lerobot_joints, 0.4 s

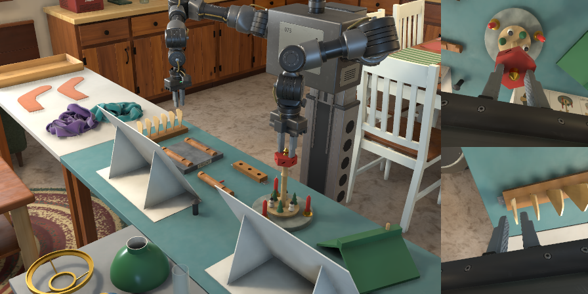R joints 111 60 -128 120 -68 0 -122, 420 -412 139, 0 0 -100, 100 -3 0, 20. L joints 117 36 -123 99 -70 19 149, 544 313 235, 0 0 -100, 1 100 0, 34. Torso joints 727. Base. Camera 1530 1144 912, -58 -67 -46, -75 66 -1
{"right_j1.pos": 111.1, "right_j2.pos": 59.7, "right_j3.pos": -127.6, "right_j4.pos": 119.6, "right_j5.pos": -68.2, "right_j6.pos": 0.0, "right_j7.pos": -122.1, "right_grip.pos": 18, "left_j1.pos": 116.7, "left_j2.pos": 35.9, "left_j3.pos": -123.0, "left_j4.pos": 98.7, "left_j5.pos": -70.4, "left_j6.pos": 18.5, "left_j7.pos": 149.1, "left_grip.pos": 31, "t1.pos": 726.7, "forward.pos": 0.0, "left.pos": 0.0, "turn_left.pos": 0.0}

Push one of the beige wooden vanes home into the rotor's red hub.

{"right_j1.pos": 111.1, "right_j2.pos": 59.7, "right_j3.pos": -127.6, "right_j4.pos": 119.6, "right_j5.pos": -68.2, "right_j6.pos": 0.0, "right_j7.pos": -122.0, "right_grip.pos": 18, "left_j1.pos": 116.6, "left_j2.pos": 35.9, "left_j3.pos": -123.0, "left_j4.pos": 98.7, "left_j5.pos": -70.4, "left_j6.pos": 18.5, "left_j7.pos": 149.1, "left_grip.pos": 0, "t1.pos": 726.6, "forward.pos": 0.0, "left.pos": 0.0, "turn_left.pos": 0.0}
